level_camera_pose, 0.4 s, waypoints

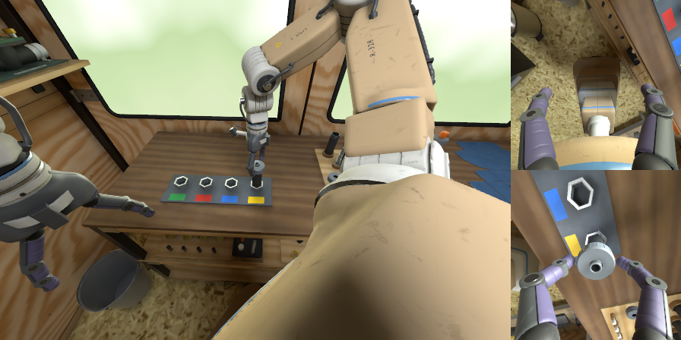R 6 413 430, 1 100 0, 38 0 93, 60, tips 0 -39 146, 0 38 147. L -252 288 115, 0 100 0, 62 0 79, 126, tips 0 75 146, 0 -74 147. Base. Head -52 45. Camera 541, 0 71 70, 100 0 0
R501603357501600500538500593060t500500500i500500500 L437572279500600500562500579126t500500500i500500500 B500500500 E500500

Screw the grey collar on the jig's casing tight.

R501603358501600500537500593054t500505500i500495500
